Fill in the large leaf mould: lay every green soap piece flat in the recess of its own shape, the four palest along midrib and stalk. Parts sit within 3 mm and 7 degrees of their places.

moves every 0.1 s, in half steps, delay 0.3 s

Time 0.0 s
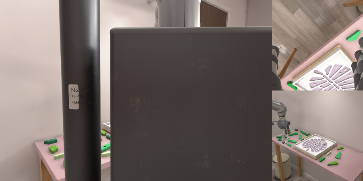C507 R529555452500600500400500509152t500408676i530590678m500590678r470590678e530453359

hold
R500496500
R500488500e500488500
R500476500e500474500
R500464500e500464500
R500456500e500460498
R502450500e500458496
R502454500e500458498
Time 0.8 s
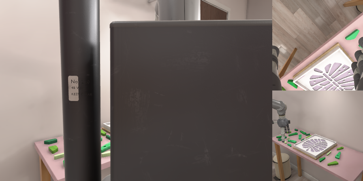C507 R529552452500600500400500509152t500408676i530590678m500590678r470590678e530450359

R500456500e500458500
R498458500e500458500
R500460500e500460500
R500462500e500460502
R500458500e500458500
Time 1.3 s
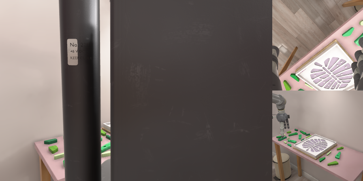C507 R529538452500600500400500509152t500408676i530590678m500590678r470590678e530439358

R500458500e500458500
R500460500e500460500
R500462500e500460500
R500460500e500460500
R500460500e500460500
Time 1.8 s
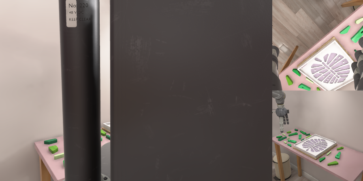C507 R529526452500600500400500509152t500408676i530590678m500590678r470590678e530428358

R500460500e500460500
R500464500e500460502
R500472500e500460504
R502482500e500472504
hold
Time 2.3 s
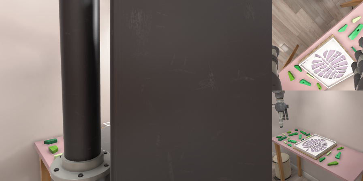C507 R529515452500600500400500509152t500408676i530590678m500590678r470590678e529416358

hold
hold
hold
hold
B501500499
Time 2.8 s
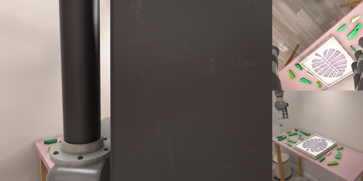C507 R529512452500600500400500509152t500408676i530590678m500590678r470590678e529411359

B507500492
R500500500 B517500481
B528499469
B537499457
R504500502 B546498448
B553497440
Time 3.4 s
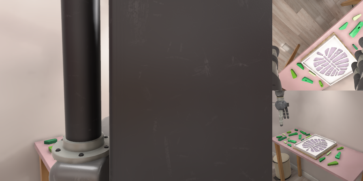C507 R531512454500600500401500511152t500408676i530590678m500590678r470590678e531411362

B558496434
R504502502 B562496430
B565496429
B566496427
B565496427
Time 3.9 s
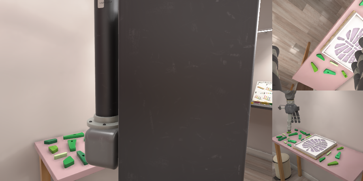C507 R561512474500600500404500530152t500408676i530590678m500590678r470590678e545411386

B562496431
B557496436
B550497443
B543498453
R496498497 B534498463
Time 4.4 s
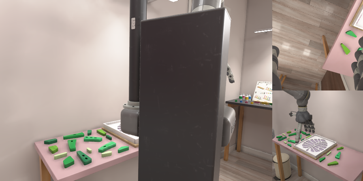C507 R616512495500600500418500557152t500408676i530590678m500590678r470590678e570411413

B524499473
R496498498 B514499486
R494498499
R496498501 B501499505
B501499513
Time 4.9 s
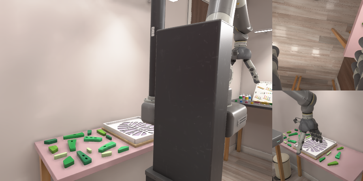C507 R649512498500600500429500570152t500408676i530590678m500590678r470590678e590411426

B503499522
R499500503 B505499531
B506499539
R498500501 B506500547
B507500553
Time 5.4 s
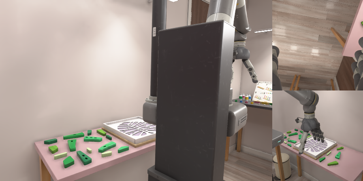C507 R647512502500600500427500568152t500408676i530590678m500590678r470590678e590411428

B508500559
B509500565
R498500501 B510500570
B511500574
B511500579
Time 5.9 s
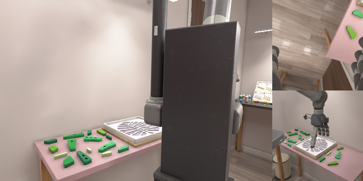C507 R628512519500600500416500554152t500408676i530590678m500590678r470590678e587411435

B512500582
B512500583
B512500585
B512500585
B512500584
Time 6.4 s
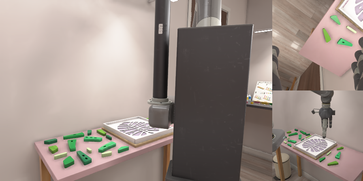C507 R596512537500600500404500528152t500408676i530590678m500590678r470590678e579411445

B512500583
B511500580
B511500577
B510500571
B510500567
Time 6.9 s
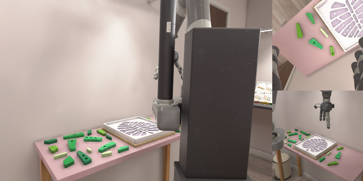C507 R556512545500600500400500498152t500408676i530590678m500590678r470590678e568411452

B509500561
B508500554
B507500546
B506500539
R502500501 B505500531
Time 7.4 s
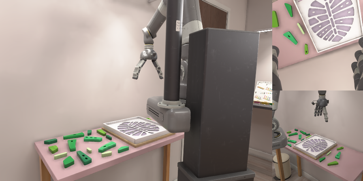C507 R522512542500600500404500472152t500408676i530590678m500590678r470590678e557411456

B503500522
B502500512
R504498501
hold
hold
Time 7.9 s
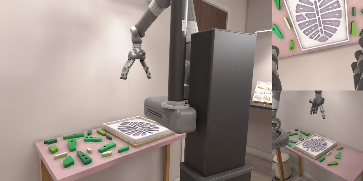C507 R504512537500600500409500459152t500408676i530590678m500590678r470590678e551411456

hold
B500500500
Ri500503499r500503499
Ri500513494r500513494
Ri500520490r500520490
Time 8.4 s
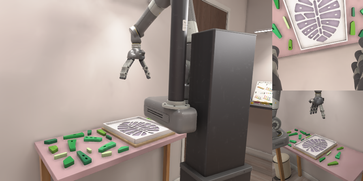C507 R504512537500600500409500459152t500408676i530590678m500590678r470590678e551411456

Ri500528482r500528482
Ri500522485r500522485
Ri500515489r500515489
Ri500507494r500507494
hold
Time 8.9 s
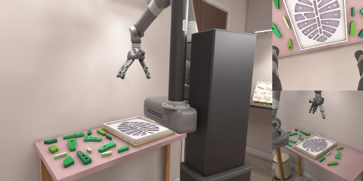C507 R504512537500600500409500459152t500407676i530609669m500590678r470609669e551411456

Ri500501499r500501498
R506504505498506499500r500503497
R519508511496516499500i500503497r500503497
R541518525490532497500i500504496r500503497
R566530541484552495500
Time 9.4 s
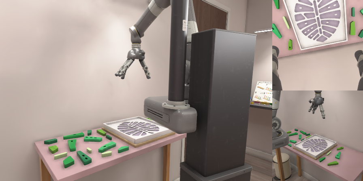C507 R504512537500600500409500459152t500407676i530621660m500590678r470620661e551411456

R583542553480566497500i500503497r500503497
R593546559477574501500r500503497
R599546558476578502500r500506494
R601546559476578505500r500507494
R596544555480574510500i500503497
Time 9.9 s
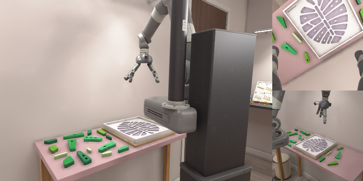C507 R520520547499599486400500503152t500407676i530621660m500590678r470618663e550414467

R589542551483570513500r500503497
R572532538487554511500r500503497
R547522524492534507500i500503497
R521510513496518505500i500503497r500505496
Ri500503497
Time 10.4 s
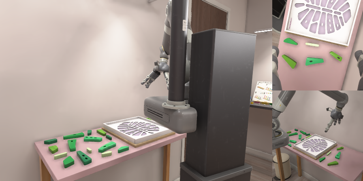C507 R543531561479594473423501564152t500407676i530619662m500590678r470623659e556425489

Ri500503497
R500500500503500500500r500501499
Ri500505496
hold
hold
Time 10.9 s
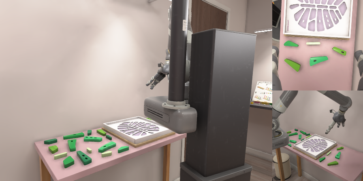C507 R550534564470592474435500576152t500407676i530616664m500590678r470625657e559428494

R493502492i500505496
R483504485i500504496
R464506468
R441510452i500504496
R426514438
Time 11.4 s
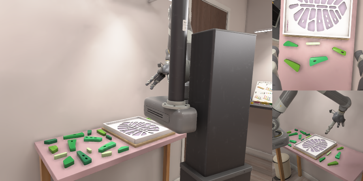C507 R549534563470592475435500576152t500407676i530621660m500590678r470625657e559427493

R418516430
R416516428
R416516428
R416518426
R416518426i500505496
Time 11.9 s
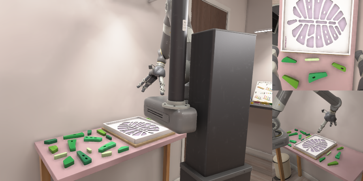C507 R530538548471592475435500576152t500407676i530621660m500590678r470625657e554421483

R416516428
R416516428i500503497
R419516431
R424514434
R441512449
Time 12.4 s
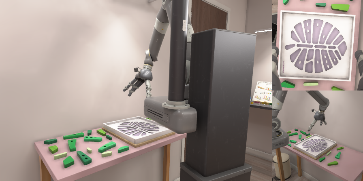C507 R507543528471592475435500576152t500407676i530625657m500590678r470625657e549416473

R462508467
R482504484
hold
hold
R498500499
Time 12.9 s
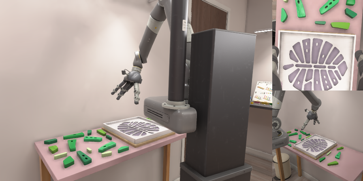C507 R491546514471592475435500576152t500407676i530625657m500590678r470625657e545415467

R489498492
R475496479
R454490458
R434488441
R419486431
R413484426
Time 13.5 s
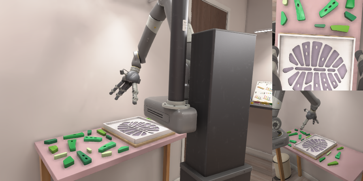C507 R489546512470592475435500576152t500407676i530625657m500590678r470625657e544415466

R410484424
R410484424
R410484424
R412484423
R411484425
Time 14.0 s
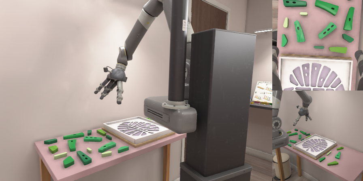C507 R468542495471592475435500576152t500407676i530625657m500590678r470625657e540413459

R410484424
R411484425e462510484
R411484425e459510482
R417484427
R427486437
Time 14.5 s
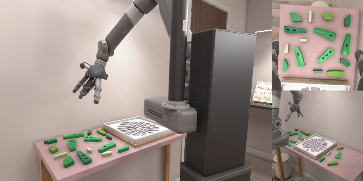C507 R443538474471592475435500576152t500407676i530625657m500590678r470625657e532415455

R448490457
R467494474
R487496488
hold
R502500501499500502500
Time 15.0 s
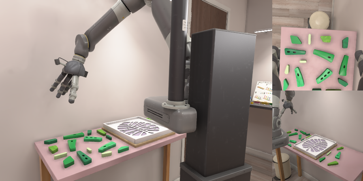C507 R420534454471592475435500576152t500407676i530625657m500590678r470625657e521418451

hold
hold
R494508505501488498500t500504500m500496500
R485522514504472498500t500512500m500488500
R471554529509450494500
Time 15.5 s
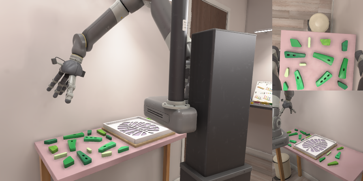C507 R418534452470592475435500576152t500407676i530625657m500590678r470625657e520418451

R461580536513428492500t500510499m500489499
R455590541516416492500t500508499m500490499
R454590543518410496500t500507500m500489500
R454590543518408499500t500507500m500488500
R452592544520406503500t500507500m500487500
